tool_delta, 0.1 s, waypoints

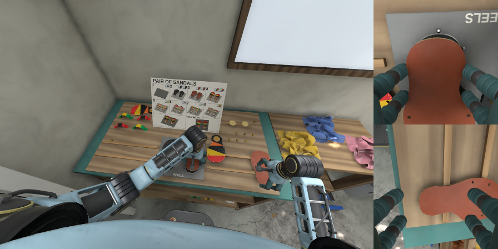R 347 612 177, 0 99 17, 11 -17 98, 73, tips 19 -45 131, 19 45 131, -19 45 131, -19 -45 131. L 31 653 266, -1 100 0, -99 -1 16, 58, tips 18 36 131, 19 -38 131, -19 -41 131, -19 41 131. Base. Head 6 53. Camera 1565, 0 80 60, 100 0 0

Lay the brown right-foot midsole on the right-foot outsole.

R500500500500500500501t500500500i500500500m500500500r500500500 L500501502500500500485t500487498i500521496m500520498r500480498 B500500500
